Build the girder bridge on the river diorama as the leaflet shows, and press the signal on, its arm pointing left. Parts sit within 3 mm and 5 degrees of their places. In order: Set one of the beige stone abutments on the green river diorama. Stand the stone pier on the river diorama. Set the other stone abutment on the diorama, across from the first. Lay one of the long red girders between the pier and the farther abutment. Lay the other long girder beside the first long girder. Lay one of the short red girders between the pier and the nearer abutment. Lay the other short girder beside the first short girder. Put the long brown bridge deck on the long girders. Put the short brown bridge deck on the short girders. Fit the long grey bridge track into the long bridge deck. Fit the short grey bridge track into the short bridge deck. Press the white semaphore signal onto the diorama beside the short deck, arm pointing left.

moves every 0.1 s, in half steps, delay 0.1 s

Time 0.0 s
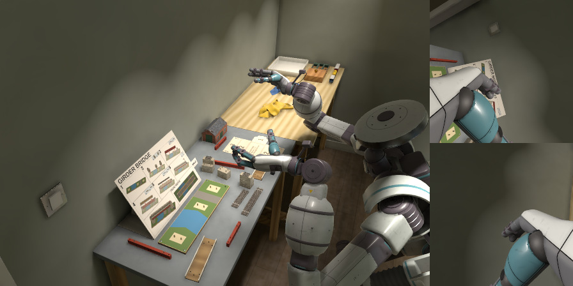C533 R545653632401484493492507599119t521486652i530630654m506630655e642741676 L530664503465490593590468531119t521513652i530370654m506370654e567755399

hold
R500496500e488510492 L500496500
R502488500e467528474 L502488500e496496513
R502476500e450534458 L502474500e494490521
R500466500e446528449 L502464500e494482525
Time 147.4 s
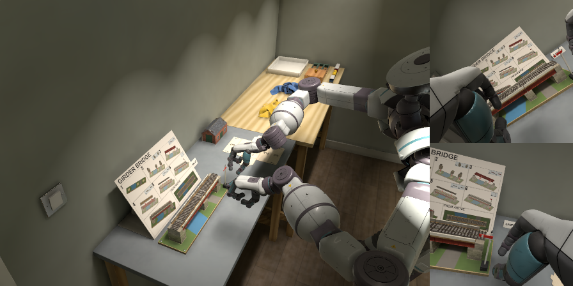C533 R521741566468593484422484560008t521538653i523579655m509554590e620683657 L518729495466594507585533460008t524462633i526422635m509445592e593676370

R550440495523504504500e484464493
R536464498e493478497
R518486501
R506494501
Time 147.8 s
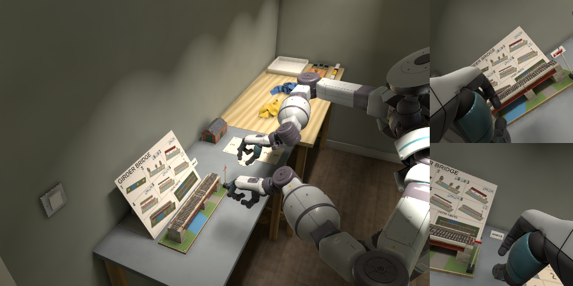C533 R531729566464593500424471559008t521538653i523579655m509554593e618676656 L518729495467594507585533460008t524462633i526422635m509445592e593676370

R500500500
hold
hold
hold
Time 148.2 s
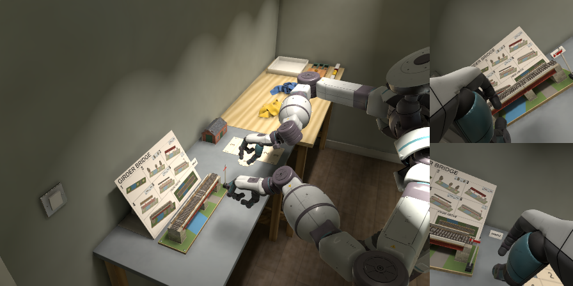C533 R532728566464593500424471558008t521538653i523579655m509554593e618676656 L518729495466594507585533460008t524462633i526422635m509445592e593675370

hold
hold
hold
hold
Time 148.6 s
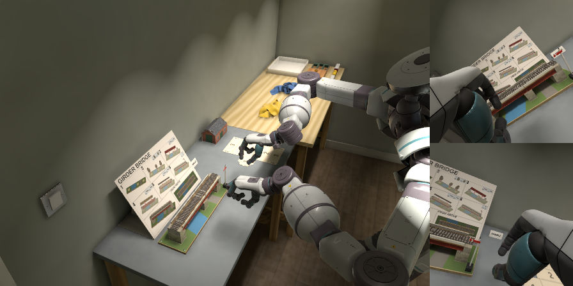C533 R532728566465594500424471558008t521538653i523579655m509554593e618676656 L518729495466594507585533460008t524462633i526422635m509445592e593675370

hold
hold
hold
hold
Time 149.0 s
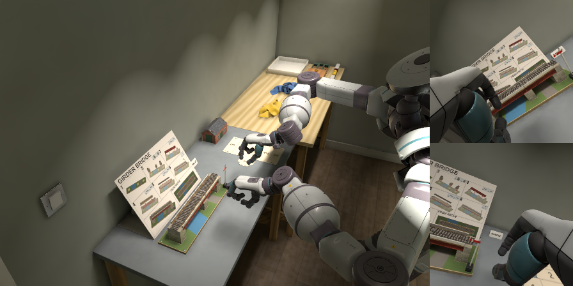C533 R532728566465594500424471558008t521538653i523579655m509554593e618676656 L518729495466594507585533460008t524462633i526422635m509445592e593675370

done
